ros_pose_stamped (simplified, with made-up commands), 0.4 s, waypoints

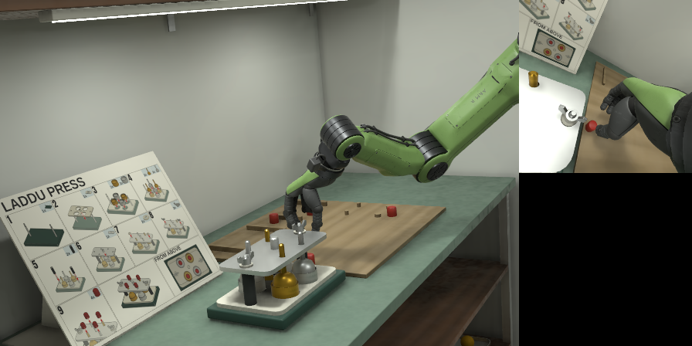R 476 -519 88, 0 0 -100, -11 -99 0, 32, tips 15 24 124, 24 70 125, 6 70 125, -10 40 67. Base. Camera 1592 401 521, -72 -67 -21, -66 74 -10
pose: {position: {x: 0.4760, y: -0.5188, z: 0.0881}, orientation: {x: 0.999, y: -0.054, z: 0.001, w: 0.001}}
gripper: {position: 0.0315}
thumb: {thumb_x: 0.0150, thumb_y: 0.0236, thumb_z: 0.1242}
index: {index_x: 0.0235, index_y: 0.0701, index_z: 0.1251}
middle: {middle_x: 0.0064, middle_y: 0.0702, middle_z: 0.1252}
ring: {ring_x: -0.0098, ring_y: 0.0402, ring_z: 0.0665}
base: {forward: 0.0000, left: 0.0000, turn_left: 0.000}

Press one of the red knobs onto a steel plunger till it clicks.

pose: {position: {x: 0.4759, y: -0.5180, z: 0.0707}, orientation: {x: 0.999, y: -0.045, z: 0.001, w: 0.001}}
thumb: {thumb_x: 0.0149, thumb_y: 0.0237, thumb_z: 0.1242}
index: {index_x: 0.0235, index_y: 0.0702, index_z: 0.1251}
middle: {middle_x: 0.0065, middle_y: 0.0702, middle_z: 0.1253}
ring: {ring_x: -0.0098, ring_y: 0.0409, ring_z: 0.0661}
